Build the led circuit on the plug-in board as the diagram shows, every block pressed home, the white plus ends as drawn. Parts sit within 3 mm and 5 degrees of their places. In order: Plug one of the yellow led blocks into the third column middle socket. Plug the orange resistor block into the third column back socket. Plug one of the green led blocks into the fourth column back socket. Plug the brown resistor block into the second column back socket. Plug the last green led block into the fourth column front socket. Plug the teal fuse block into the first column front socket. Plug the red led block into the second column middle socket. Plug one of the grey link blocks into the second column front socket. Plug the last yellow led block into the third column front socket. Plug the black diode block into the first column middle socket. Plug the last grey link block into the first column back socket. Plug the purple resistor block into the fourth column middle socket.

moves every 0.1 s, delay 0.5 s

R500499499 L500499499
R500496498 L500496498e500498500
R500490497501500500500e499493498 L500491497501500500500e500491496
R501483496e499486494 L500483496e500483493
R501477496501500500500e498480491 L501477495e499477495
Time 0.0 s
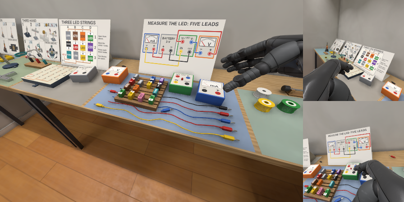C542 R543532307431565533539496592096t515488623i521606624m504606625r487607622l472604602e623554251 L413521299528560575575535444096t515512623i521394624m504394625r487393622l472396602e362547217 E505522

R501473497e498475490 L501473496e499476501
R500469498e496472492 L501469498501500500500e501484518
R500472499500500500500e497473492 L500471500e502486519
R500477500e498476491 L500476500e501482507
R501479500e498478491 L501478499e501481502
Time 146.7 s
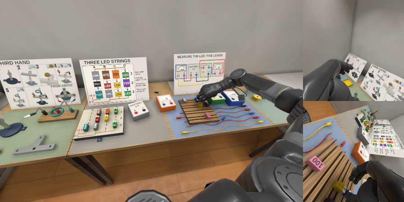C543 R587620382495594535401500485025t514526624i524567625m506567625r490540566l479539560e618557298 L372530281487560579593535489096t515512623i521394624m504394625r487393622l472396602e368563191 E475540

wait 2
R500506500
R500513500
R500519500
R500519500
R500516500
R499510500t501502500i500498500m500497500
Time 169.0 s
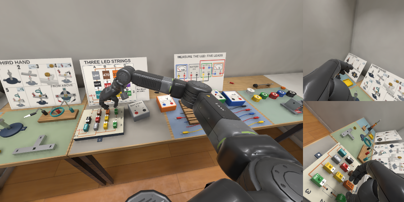C543 R454613357495599515402498479025t515527624i524566626m506566626r490540565l479539559e556571333 L373531281487560579593535489096t515512623i521394624m504394625r487393622l472396602e369563191 E475540

R569500520504501500500e547495478
R569500521505502501500
R569500521505502501500
R570500521505502500500
R569499521504501500500
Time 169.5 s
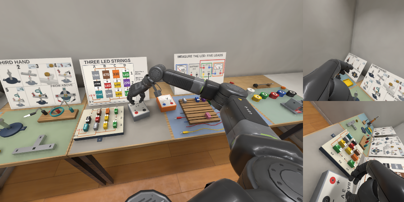C543 R488612368495597522402499481024t515527624i524566626m506566626r490540566l479539559e584570326 L372531281487560579593535489096t515512623i521394624m504394625r487393622l472396602e369563191 E475540

R568499521504501500500
R569500521504502500500
R566501520504502500500e517491485
R560504519503501500500
R549508515502500500500
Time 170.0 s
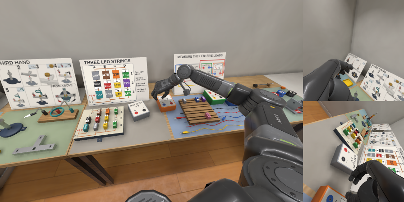C543 R522613379494595531401499484024t515527624i524566626m506566626r490540566l479539559e603567315 L372531281487560579593535489096t515512623i521394624m504394625r487393622l472396602e368563191 E475540

R533516510
R519520506
R507515503
hold
hold
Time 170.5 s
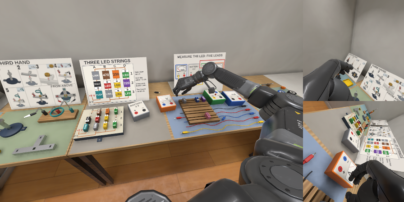C543 R554613389494593536401499485024t515527624i524566626m506566626r490540566l479539559e610565308 L372530281487560579593535489096t515512623i521394624m504394625r487393622l472396602e368563191 E475540

R499499499
hold
R500503499
R500510499
R500516499
